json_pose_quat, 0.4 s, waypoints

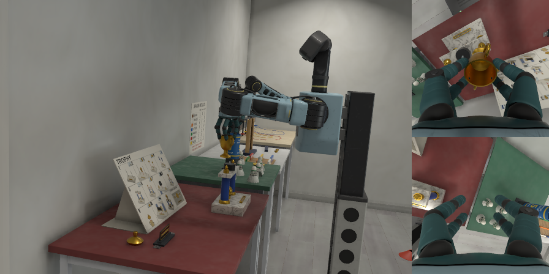R 455 -346 364, 41 -11 -91, 33 -91 26, 48, tips 19 -32 131, 19 32 131, -19 33 131, -19 -33 131. L 420 -32 335, 0 1 -100, 41 91 1, 39, tips 18 28 131, 19 -27 131, -19 -28 131, -19 28 131. Base. Camera 57 1757 587, 25 -96 -14, -96 -26 6
{"right": {"position": [0.455, -0.346, 0.364], "rotation": [0.095, 0.958, 0.190, 0.194], "gripper": 0.048, "thumb": [0.019, -0.032, 0.131], "index": [0.019, 0.032, 0.131], "middle": [-0.019, 0.033, 0.131], "ring": [-0.019, -0.033, 0.131]}, "left": {"position": [0.420, -0.032, 0.335], "rotation": [0.002, -0.212, -0.977, -0.006], "gripper": 0.039, "thumb": [0.018, 0.028, 0.131], "index": [0.019, -0.027, 0.131], "middle": [-0.019, -0.028, 0.131], "ring": [-0.019, 0.028, 0.131]}, "base": [0.000, 0.000, 0.000]}

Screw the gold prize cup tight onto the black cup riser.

{"right": {"gripper": 0.049, "thumb": [0.019, -0.033, 0.131]}, "left": {"position": [0.412, -0.095, 0.322], "rotation": [-0.001, -0.111, -0.994, -0.001], "gripper": 0.024, "thumb": [0.018, 0.019, 0.128], "index": [0.019, -0.011, 0.127], "middle": [-0.019, -0.011, 0.127], "ring": [-0.019, 0.010, 0.126]}}
